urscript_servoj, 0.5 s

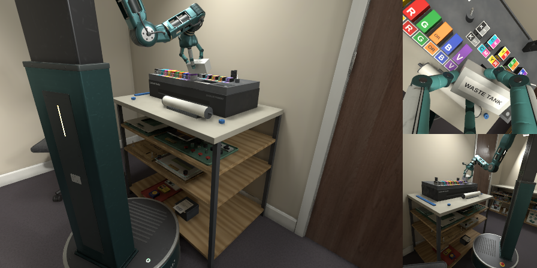R joints 32 15 103 48 -110 76, 490 -138 1022, 38 -5 -92, -10 -99 2, 55, tips 0 -31 151, 33 19 152, -33 19 152. Torso joints 830. Base. Camera -582 -636 1107, 85 35 -38, 39 -92 2
servoj([0.5592, 0.2631, 1.7961, 0.8389, -1.9238, 1.3278])
rq_move(160)
set_thumb([0.000, -0.031, 0.151])
set_index([0.033, 0.019, 0.152])
set_middle([-0.033, 0.019, 0.152])
set_torso([0.830])
set_base([0.000, 0.000, 0.0000])

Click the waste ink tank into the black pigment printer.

servoj([0.6609, 0.5175, 1.3231, 0.8938, -1.8843, 1.5062])
rq_move(186)
set_thumb([0.000, -0.021, 0.148])
set_index([0.001, 0.012, 0.140])
set_middle([-0.002, 0.009, 0.140])
set_base([0.000, 0.000, -0.0002])
